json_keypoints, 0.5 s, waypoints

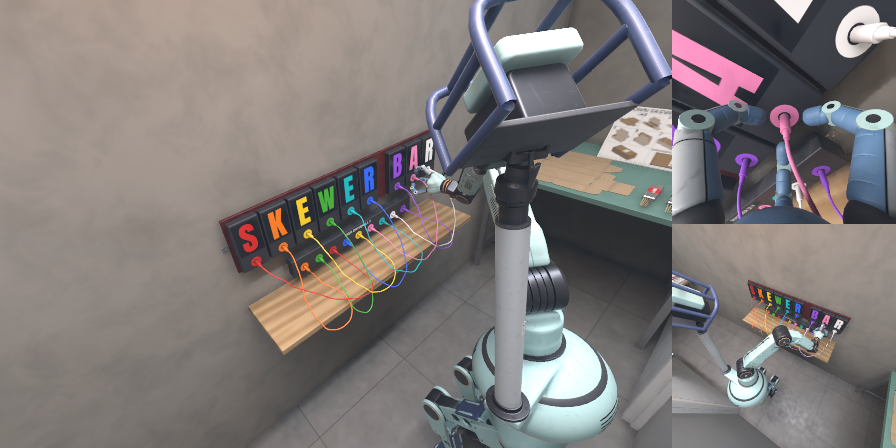R 611 -346 1001, 100 1 -8, -8 -10 -99, 45, tips 0 -31 133, 27 15 132, -27 15 133. Base. Camera -203 681 1661, 68 -47 -56, -62 -78 -10
{"arm": {"points": [491.3, -347.2, 1010.3, 613.5, -343.0, 1033.4, 608.5, -349.7, 968.5], "thumb": [0.0, -30.6, 133.3], "index": [26.7, 15.5, 132.3], "middle": [-26.7, 15.2, 132.5]}, "base": [0.0, 0.0, 0.000]}

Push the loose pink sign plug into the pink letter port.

{"arm": {"points": [468.8, -347.5, 1010.2, 590.9, -343.3, 1032.6, 586.0, -349.9, 969.1], "thumb": [0.0, -30.1, 132.6], "index": [25.7, 15.5, 132.3], "middle": [-25.8, 15.0, 132.4]}, "base": [0.3, -0.1, 0.000]}
